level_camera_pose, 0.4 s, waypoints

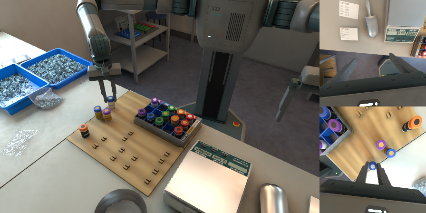R -224 625 753, 0 100 0, -99 0 -17, 30. L 419 452 435, 0 100 0, -93 0 36, 128. Base. Camera 689, 0 67 75, 100 0 0
R444656438500600500401500483030 L605613359500600500407500536128 B500500500

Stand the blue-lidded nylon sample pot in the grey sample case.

R449638437500600500401500483021
